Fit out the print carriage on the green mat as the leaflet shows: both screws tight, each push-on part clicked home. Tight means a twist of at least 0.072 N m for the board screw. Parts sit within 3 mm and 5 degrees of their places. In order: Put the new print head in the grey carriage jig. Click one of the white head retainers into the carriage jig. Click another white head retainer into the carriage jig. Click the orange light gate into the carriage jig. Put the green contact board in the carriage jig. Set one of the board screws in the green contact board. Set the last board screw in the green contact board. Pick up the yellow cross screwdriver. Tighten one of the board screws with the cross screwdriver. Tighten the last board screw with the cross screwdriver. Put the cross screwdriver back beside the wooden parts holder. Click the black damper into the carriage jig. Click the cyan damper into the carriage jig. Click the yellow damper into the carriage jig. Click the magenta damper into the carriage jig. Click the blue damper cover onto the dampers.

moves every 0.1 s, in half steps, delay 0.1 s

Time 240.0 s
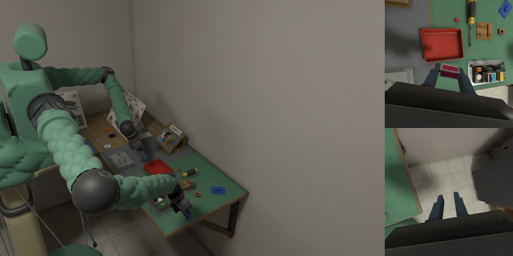C529 R509750491545589493552467421025e442630399 L441757616542591503532488406042e362667721

L530504415517558512500e608454428
L530504415516558514500e604454422
L530504419512554517500e597454417
L530504419511554518500
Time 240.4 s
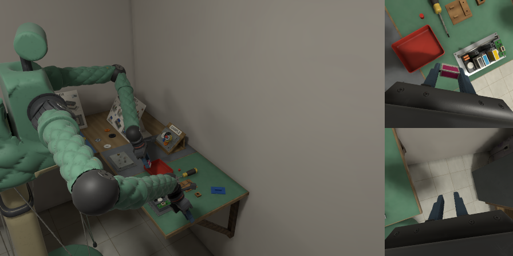C529 R510750491545589493552468421025e441630399 L448758598534594498491501400042e384658707

L528506418511556518500
L527508422511554520500
L526508424511554520500
L527510427511554520500
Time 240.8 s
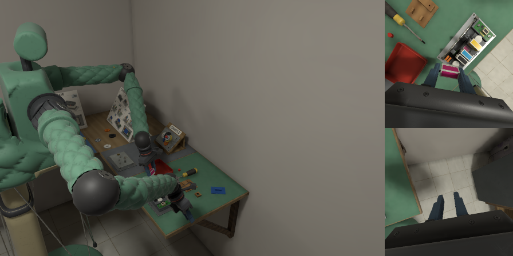C529 R509750491545589493552468421025e442630399 L455760581519598495453505412042e401650689

L525518426510554522500
L520528441509544519500
L514538460506530511500
L506534481503514503500
